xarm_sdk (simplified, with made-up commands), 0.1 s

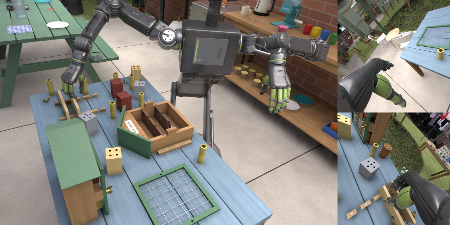R 311 -627 130, -4 5 -100, 87 -49 -6, 29, tips 15 25 125, 21 68 126, 4 69 125, -12 69 121, -19 34 60. L 500 161 267, 0 0 -100, -100 0 0, 96, tips 15 12 123, 21 -106 124, 4 -106 125, -13 -107 122, -28 -104 102. Base. Camera 1280 -285 771, -80 7 -60, 3 100 8
right.set_servo_cartesian([311.2, -627.4, 129.5, -176.6, -1.0, 60.5])
right.set_gripper_position(255)
right.move_thumb(15.2, 24.8, 124.7)
right.move_index(21.0, 68.4, 125.7)
right.move_middle(4.0, 68.9, 125.4)
right.move_ring(-12.3, 69.0, 121.3)
right.move_little(-19.3, 34.0, 60.3)
left.set_servo_cartesian([500.2, 161.3, 267.3, 179.9, 0.0, -90.0])
left.set_gripper_position(850)
left.move_thumb(15.1, 12.0, 123.1)
left.move_index(21.1, -105.6, 124.2)
left.move_middle(4.0, -106.2, 125.3)
left.move_ring(-12.5, -106.9, 121.5)
left.move_little(-28.1, -104.4, 102.2)
base.move(0.0, 0.0, 0.0)

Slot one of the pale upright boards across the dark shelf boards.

right.set_servo_cartesian([303.1, -671.5, 127.8, -175.5, -0.9, 43.9])
right.set_gripper_position(253)
right.move_thumb(14.8, 24.1, 124.8)
right.move_middle(4.5, 69.3, 125.0)
right.move_ring(-12.3, 68.9, 121.3)
right.move_little(-19.1, 34.2, 60.7)
base.move(0.1, 0.2, 0.0)
